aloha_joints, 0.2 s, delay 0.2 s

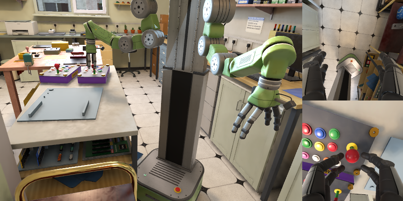R joints 89 -21 84 47 131 137 -13, 102 -612 116, 5 -4 -100, 61 80 0, 41, tips 18 -29 147, 18 29 146, -18 29 146, -18 -29 146. L joints 38 -9 70 55 110 159 -146, 416 462 138, 0 0 -100, 79 -62 0, 126, tips 18 74 147, 18 -74 147, -18 -74 147, -18 74 147. Torso joints 764. Base. Camera 1109 442 494, -80 -45 -41, -50 86 3
[0.668, -0.156, 1.229, 0.964, 1.924, 2.777, -2.549, 1.00, 0.018, 0.074, 0.147, 0.018, -0.074, 0.147, -0.018, -0.074, 0.147, -0.018, 0.074, 0.147, 1.553, -0.370, 1.461, 0.826, 2.291, 2.395, -0.220, 0.33, 0.018, -0.029, 0.147, 0.018, 0.029, 0.146, -0.018, 0.029, 0.146, -0.018, -0.029, 0.146, 0.764, 0.000, 0.000, 0.000]

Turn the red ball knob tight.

[0.668, -0.150, 1.211, 0.980, 1.914, 2.789, -2.560, 1.00, 0.018, 0.074, 0.147, 0.018, -0.074, 0.147, -0.018, -0.074, 0.147, -0.018, 0.074, 0.147, 1.551, -0.387, 1.491, 0.797, 2.244, 2.474, -1.185, 0.33, 0.018, -0.029, 0.147, 0.018, 0.029, 0.146, -0.018, 0.029, 0.146, -0.018, -0.029, 0.147, 0.765, 0.000, 0.000, 0.000]
